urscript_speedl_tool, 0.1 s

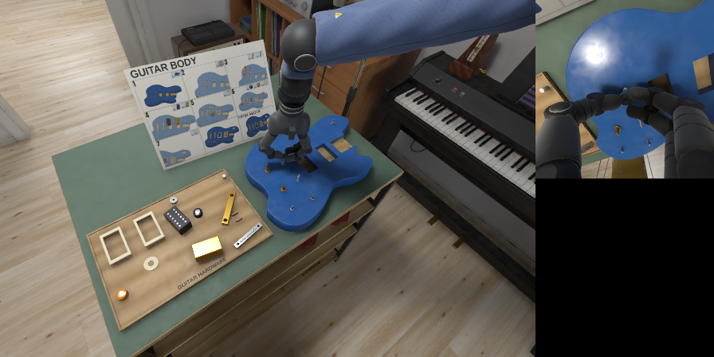R 81 619 538, 0 100 0, 99 0 11, 8, tips 0 -17 159, 15 15 160, -15 13 160. Base. Camera 699, 4 81 59, 100 -5 0

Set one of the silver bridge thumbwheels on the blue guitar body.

speedl(in_tool([-0.001, -0.005, 0.022, 0.00, 0.00, 0.00]), a=5)
rq_move(255)
set_thumb([0.000, 0.000, 0.000])
set_index([0.000, 0.000, 0.000])
set_middle([0.000, 0.000, 0.000])
set_base([0.000, 0.000, 0.00])
